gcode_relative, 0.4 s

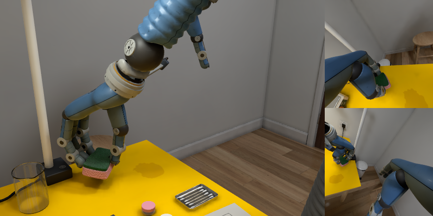R 692 11 254, 0 0 -100, 100 0 0, 154, tips 26 -17 196, 37 167 199, 7 168 200, -22 168 194. L 854 312 75, -1 0 -100, -98 20 1, 48, tips 27 -35 199, 37 -109 200, 7 -108 200, -22 -103 194. Camera 591 1043 491, 13 -93 -36, -99 -14 0

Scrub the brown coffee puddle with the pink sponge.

T1 G91 G1 X0.4 Y-1.1 Z-0.3
T2 G91 G1 X0.3 Y-0.9 Z-16.7 A0.0 B0.0 C0.0 S33.2
